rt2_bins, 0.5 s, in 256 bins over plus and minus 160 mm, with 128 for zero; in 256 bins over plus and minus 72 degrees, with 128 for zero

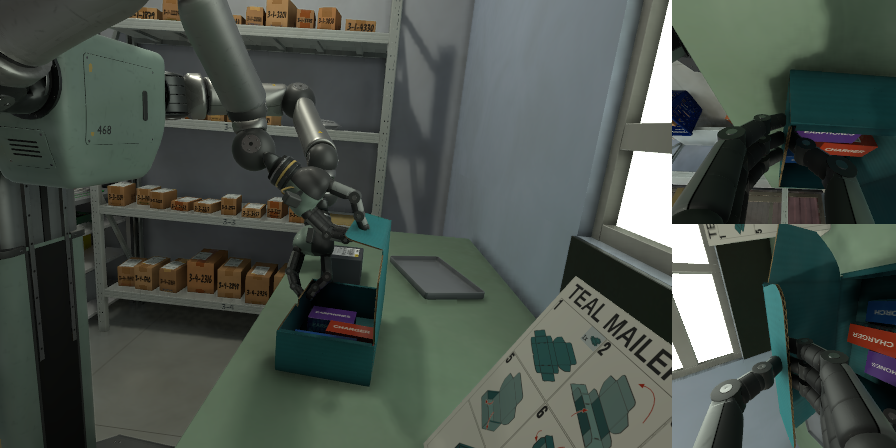R 614 -27 1045, 85 1 -53, -53 0 -85, 0, tips 0 -10 143, 23 5 147, 0 6 146, -23 6 146. L 501 79 864, 0 -47 -88, 100 0 0, 0, tips 0 10 144, 23 -6 146, 0 -5 146, -23 -5 146. Base. Camera 695 -742 1218, -16 96 -23, 98 18 7

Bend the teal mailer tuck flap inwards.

0 116 128 110 127 133 128 255 128 112 135 128 138 132 128 135 131 128 136 131 128 128 128 128 128 128 255 128 128 128 128 128 128 128 128 128 128 128 128 128 128 128
